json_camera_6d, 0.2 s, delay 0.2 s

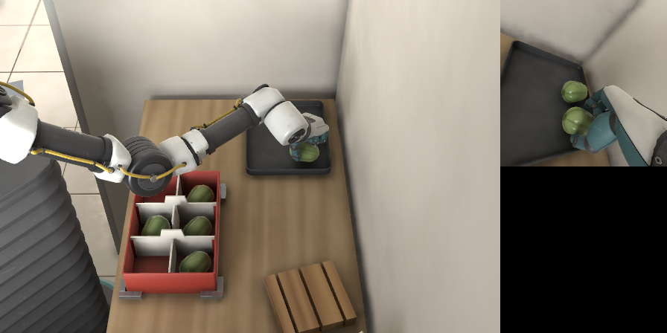R 131 -46 1502, 7 62 78, 51 -69 51, 29, tips 16 16 124, 15 77 125, 6 44 66, -10 41 58, -21 40 53. Base. Camera 1140, 0 -67 -74
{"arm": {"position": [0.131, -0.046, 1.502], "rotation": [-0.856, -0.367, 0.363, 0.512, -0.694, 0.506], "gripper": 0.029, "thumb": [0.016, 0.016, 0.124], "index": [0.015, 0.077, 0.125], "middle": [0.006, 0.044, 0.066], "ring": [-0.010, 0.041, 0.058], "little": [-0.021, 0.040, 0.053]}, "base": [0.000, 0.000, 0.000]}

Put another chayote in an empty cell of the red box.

{"arm": {"position": [0.113, -0.088, 1.443], "rotation": [-0.890, -0.322, 0.322, 0.451, -0.719, 0.528], "gripper": 0.015, "thumb": [0.016, 0.029, 0.122], "index": [0.017, 0.064, 0.123], "middle": [0.006, 0.045, 0.063], "ring": [-0.011, 0.042, 0.057], "little": [-0.021, 0.041, 0.052]}, "base": [0.000, 0.000, 0.000]}
